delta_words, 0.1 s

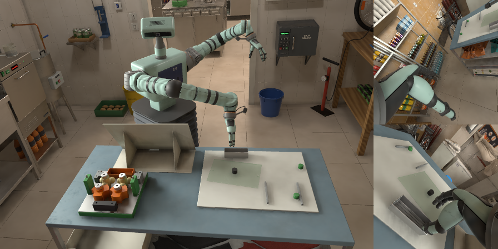R 154 899 1257, 0 100 0, -16 0 -99, 48, tips 13 9 105, 20 70 105, 5 70 105. L 373 674 1795, 0 100 0, -70 0 72, 81, tips 13 10 103, 18 -89 104, 3 -89 105. Base. Camera 1003, -5 53 85, 100 9 0

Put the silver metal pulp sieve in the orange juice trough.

R right 2 down 9 away 1 ccw 1 open 1t500500500i500499501m500500500 L right 0 tipaway 0t500500500 B500500500
